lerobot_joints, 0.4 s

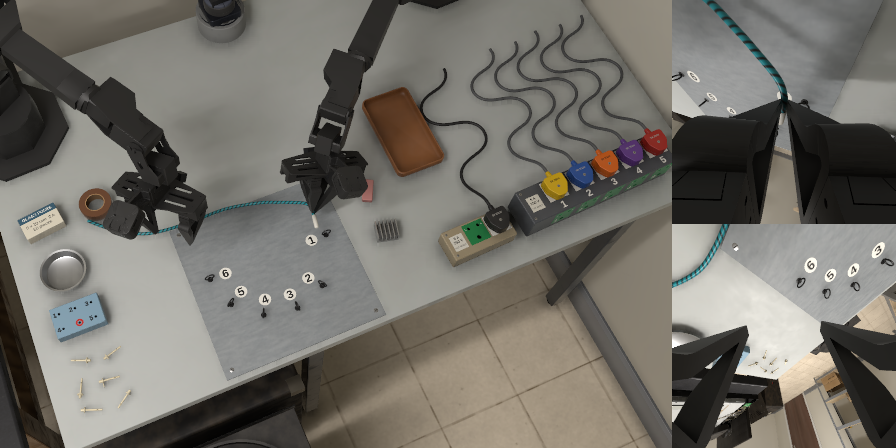R joints 30 9 98 -15 60 88, 463 -287 139, 32 -8 -94, 75 63 21, 66. L joints 50 51 46 -2 56 46, 490 -35 60, 33 -34 -88, 13 94 -31, 5. Camera 1040 -347 1359, -35 23 -91, 46 88 5
{"right_j1.pos": 30.4, "right_j2.pos": 8.5, "right_j3.pos": 97.8, "right_j4.pos": -15.4, "right_j5.pos": 60.2, "right_j6.pos": 88.4, "right_grip.pos": 100, "left_j1.pos": 50.2, "left_j2.pos": 50.6, "left_j3.pos": 45.7, "left_j4.pos": -2.4, "left_j5.pos": 55.8, "left_j6.pos": 46.4, "left_grip.pos": 7}

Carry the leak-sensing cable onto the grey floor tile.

{"right_j1.pos": 30.4, "right_j2.pos": 8.5, "right_j3.pos": 97.9, "right_j4.pos": -15.4, "right_j5.pos": 60.2, "right_j6.pos": 88.4, "right_grip.pos": 100, "left_j1.pos": 50.4, "left_j2.pos": 48.9, "left_j3.pos": 49.9, "left_j4.pos": -3.9, "left_j5.pos": 53.4, "left_j6.pos": 49.4, "left_grip.pos": 0}
